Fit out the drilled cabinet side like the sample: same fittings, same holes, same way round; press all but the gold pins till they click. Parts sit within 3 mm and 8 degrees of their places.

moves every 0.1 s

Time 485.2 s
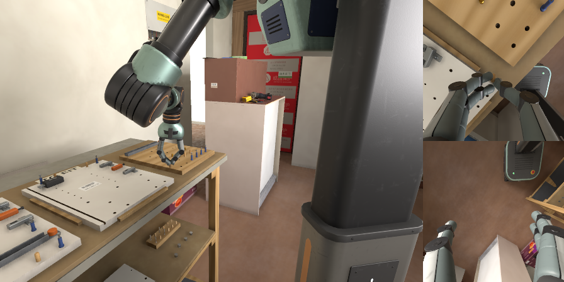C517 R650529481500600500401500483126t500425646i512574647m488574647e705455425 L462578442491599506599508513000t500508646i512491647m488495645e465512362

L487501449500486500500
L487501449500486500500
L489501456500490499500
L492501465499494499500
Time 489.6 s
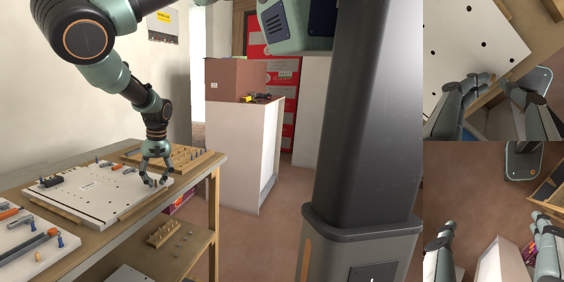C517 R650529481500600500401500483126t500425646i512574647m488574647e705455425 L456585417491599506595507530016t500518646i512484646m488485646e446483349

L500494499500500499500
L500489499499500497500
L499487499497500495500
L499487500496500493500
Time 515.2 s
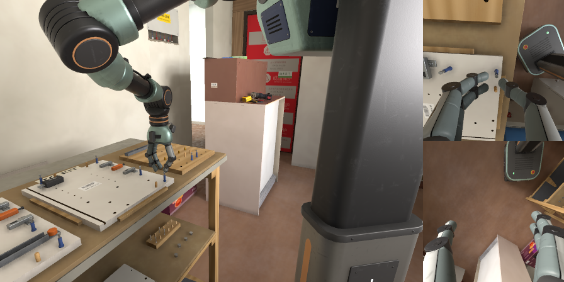C517 R650529481500600500401500483126t500425646i512574647m488574647e705455425 L458577428498600503589503454016t500517646i512484647m488484647e445487356

L496505505
L499508499499500499500
L498510496
L497512495
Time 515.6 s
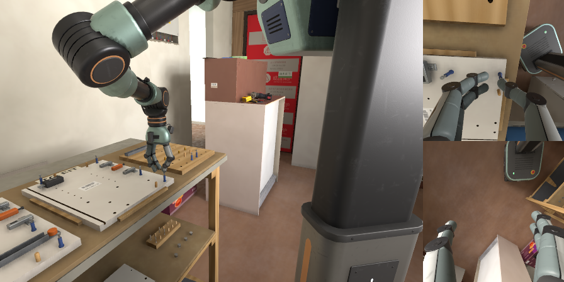C517 R651529480500600500401500483126t500425646i512574647m488574647e705455425 L457579431501600500589499454014t500515644i512484647m488484647e448493357

Lt500503501
L495510497500500501500t500504502
Lt500506503
Lt500506504
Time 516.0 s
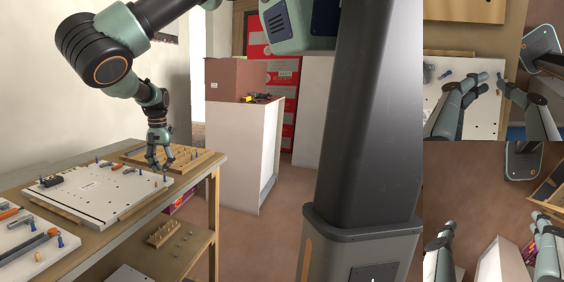C517 R651529480500600500401500483126t500425646i512574647m488574647e705455425 L457580430501600500588499453013t500514643i512484647m488484647e449493357

L495504497t500512504i500495500m500495500
L495496498t500514505
L497492506t500514504i500496500
L501491519501500501500t500503500
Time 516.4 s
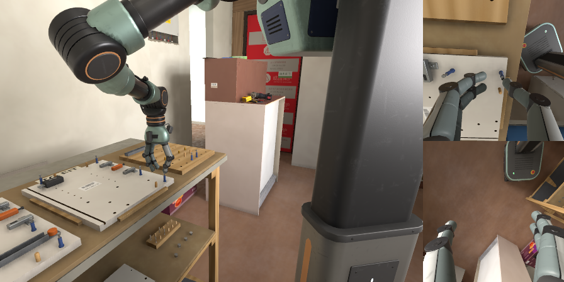C517 R650529481500600500401500483126t500425646i512574647m488574647e705455425 L455578431501600500589499453030t500526647i512480647m488480647e447491358

L503494531502500501500t500496498
L504498542502500501500
L504500551502500501500
L504501553502500501500
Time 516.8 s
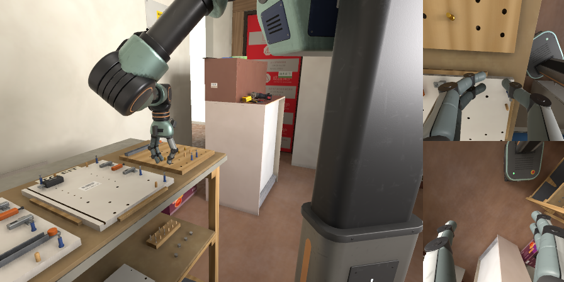C517 R650529480500600500401500483126t500425646i512574647m488574647e705455425 L457577448500600502589501454027t500523646i512479647m488479647e459509368

L504502552502500501500t500499500
L504502552502500501500
L504501551502500501500
L503500551503500502500
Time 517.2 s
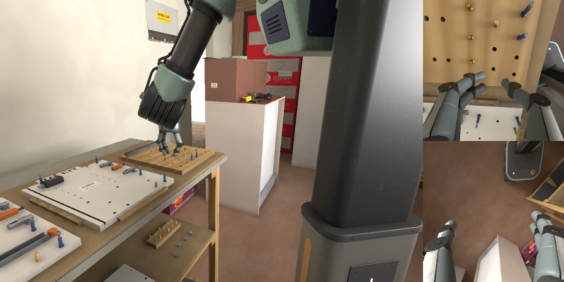C517 R650529481500600500401500483126t500425646i512574647m488574647e705455425 L459578470499600504589503454026t500522646i512479647m488479647e473521389

L503501552
L503501549502500501500
L503502546502500501500
L502504538502500501500
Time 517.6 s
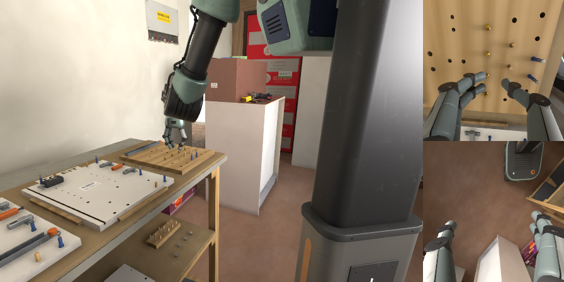C517 R650529481500600500401500483126t500425646i512574647m488574647e705455425 L461579491498600507588505454026t500522646i512479647m488479647e482521410

L502505526
L501505516
L500504506
hold
